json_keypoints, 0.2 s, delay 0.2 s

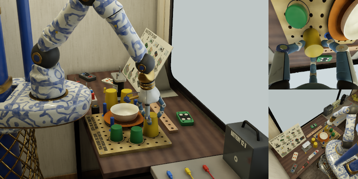R 486 -46 96, 11 19 -98, 16 97 20, 50, tips 0 -33 146, 29 17 146, -28 16 146. Base. Camera 470 -1450 799, -3 92 -38, 100 4 0
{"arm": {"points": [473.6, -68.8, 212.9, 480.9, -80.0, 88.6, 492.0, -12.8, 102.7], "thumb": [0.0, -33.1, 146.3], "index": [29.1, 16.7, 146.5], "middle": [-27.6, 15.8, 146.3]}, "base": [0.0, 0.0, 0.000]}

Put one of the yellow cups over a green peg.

{"arm": {"points": [475.8, -68.7, 209.5, 484.3, -72.9, 86.7, 493.1, -19.9, 97.8], "thumb": [0.0, -28.6, 144.8], "index": [22.6, 13.2, 144.5], "middle": [-22.1, 12.8, 144.3]}, "base": [-0.1, 0.1, 0.000]}
